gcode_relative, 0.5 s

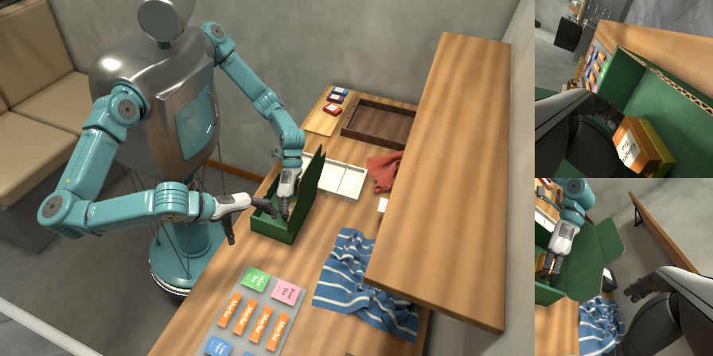R 506 -336 235, 39 12 -91, 54 77 33, 96, tips 15 -12 123, 21 106 124, 4 106 125. L 525 -84 43, 37 0 -93, 0 100 0, 81, tips 15 1 124, 21 -95 125, 4 -95 125. Base. Camera 775 -828 965, -29 64 -71, 91 42 0

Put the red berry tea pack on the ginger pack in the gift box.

T2 G91 G1 X-13.5 Y31.8 Z59.2 A-0.3 B0.4 C1.0 S81.1
